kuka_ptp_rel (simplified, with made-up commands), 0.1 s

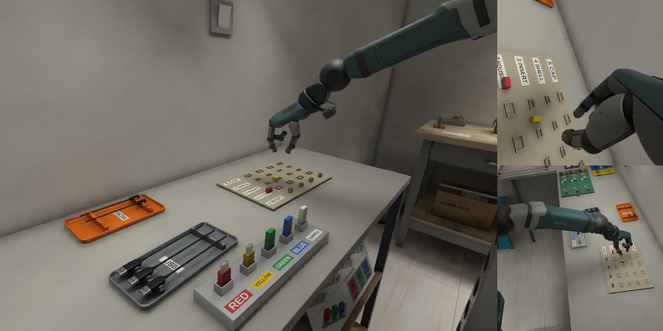R joints 77 38 80 23 -20, 217 -668 104, -19 -11 -98, 49 -87 0, 11, tips 15 28 124, 15 66 126, 6 44 74. Torso joints 517. Base. Camera 870 -265 328, -73 -58 -35, -64 77 5

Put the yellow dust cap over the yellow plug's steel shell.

PTP_REL {A1 -0.16, A2 0.51, A3 0.17, A4 -0.67, A5 -0.06}
GRIP(11.6)
